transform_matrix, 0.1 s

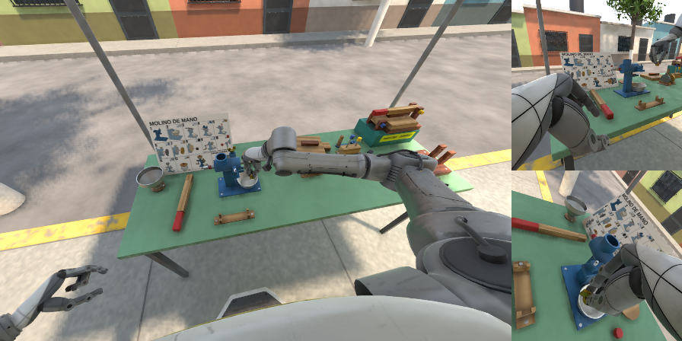R 581 -92 219, 0 0 -100, 71 70 1, 0, tips 17 41 134, 25 56 136, 6 59 136, -11 45 61. L 305 423 161, 17 -67 -72, -93 13 -34, 20, tips 14 -25 134, 17 -76 135, 7 -47 80, -10 -43 71. Base. Head -12 49. Camera 129 -15 759, 64 -13 -75, -20 -98 0
right matrix: -0.701 0.713 0.004 0.581 0.713 0.701 0.004 -0.092 0.000 0.005 -1.000 0.219; gripper: 0.000; thumb: 0.017 0.041 0.134; index: 0.025 0.056 0.136; middle: 0.006 0.059 0.136; ring: -0.011 0.045 0.061
left matrix: -0.328 -0.929 0.169 0.305 -0.726 0.134 -0.674 0.423 0.604 -0.344 -0.719 0.161; gripper: 0.020; thumb: 0.014 -0.025 0.134; index: 0.017 -0.076 0.135; middle: 0.007 -0.047 0.080; ring: -0.010 -0.043 0.071
base: 0.000 0.000 0.000
head: -0.201 0.852

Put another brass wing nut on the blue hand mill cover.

right matrix: -0.701 0.713 0.003 0.600 0.713 0.701 0.004 -0.066 0.001 0.005 -1.000 0.256; thumb: 0.014 0.049 0.132; index: 0.025 0.052 0.134; middle: 0.007 0.056 0.134
left matrix: -0.327 -0.930 0.168 0.305 -0.726 0.134 -0.674 0.423 0.604 -0.343 -0.719 0.161; index: 0.016 -0.075 0.135; ring: -0.011 -0.043 0.071
head: -0.200 0.853
